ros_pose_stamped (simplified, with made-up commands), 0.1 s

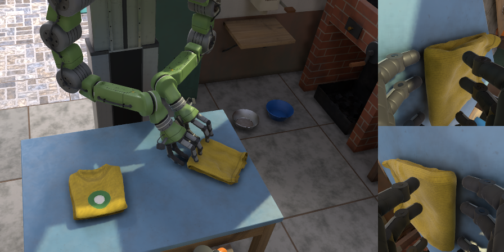R 398 108 40, 46 48 -74, -52 -53 -67, 50, tips 19 -33 147, 18 33 146, -18 33 147, -18 -33 147. L 321 186 38, 51 46 -73, 52 51 68, 50, tips 19 33 146, 18 -33 146, -18 -33 146, -18 33 146. Base. Camera 1256 -332 1096, -65 32 -68, 37 93 8
right_pose: {position: {x: 0.3977, y: 0.1080, z: 0.0396}, orientation: {x: -0.864, y: 0.353, z: -0.132, w: 0.335}}
right_gripper: {position: 0.0499}
right_thumb: {thumb_x: 0.0185, thumb_y: -0.0327, thumb_z: 0.1466}
right_index: {index_x: 0.0184, index_y: 0.0331, index_z: 0.1464}
right_middle: {middle_x: -0.0184, middle_y: 0.0331, middle_z: 0.1465}
right_ring: {ring_x: -0.0184, ring_y: -0.0329, ring_z: 0.1467}
left_pose: {position: {x: 0.3205, y: 0.1862, z: 0.0378}, orientation: {x: 0.365, y: 0.855, z: 0.334, w: 0.155}}
left_gripper: {position: 0.0497}
left_thumb: {thumb_x: 0.0188, thumb_y: 0.0326, thumb_z: 0.1462}
left_index: {index_x: 0.0184, index_y: -0.0331, index_z: 0.1463}
left_middle: {middle_x: -0.0184, middle_y: -0.0326, middle_z: 0.1464}
left_ring: {ring_x: -0.0184, ring_y: 0.0327, ring_z: 0.1464}
base: {forward: 0.0000, left: 0.0000, turn_left: 0.000}

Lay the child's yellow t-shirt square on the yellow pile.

right_pose: {position: {x: 0.4020, y: 0.1135, z: 0.0403}, orientation: {x: -0.863, y: 0.352, z: -0.134, w: 0.336}}
right_gripper: {position: 0.0501}
right_thumb: {thumb_x: 0.0185, thumb_y: -0.0328, thumb_z: 0.1466}
right_index: {index_x: 0.0184, index_y: 0.0333, index_z: 0.1464}
right_middle: {middle_x: -0.0184, middle_y: 0.0333, middle_z: 0.1465}
right_ring: {ring_x: -0.0184, ring_y: -0.0330, ring_z: 0.1466}
left_pose: {position: {x: 0.3250, y: 0.1908, z: 0.0375}, orientation: {x: 0.365, y: 0.853, z: 0.338, w: 0.156}}
left_gripper: {position: 0.0499}
left_thumb: {thumb_x: 0.0188, thumb_y: 0.0327, thumb_z: 0.1461}
left_index: {index_x: 0.0184, index_y: -0.0333, index_z: 0.1463}
left_middle: {middle_x: -0.0184, middle_y: -0.0334, middle_z: 0.1464}
left_ring: {ring_x: -0.0184, ring_y: 0.0331, ring_z: 0.1463}
base: {forward: 0.0002, left: -0.0002, turn_left: 0.000}
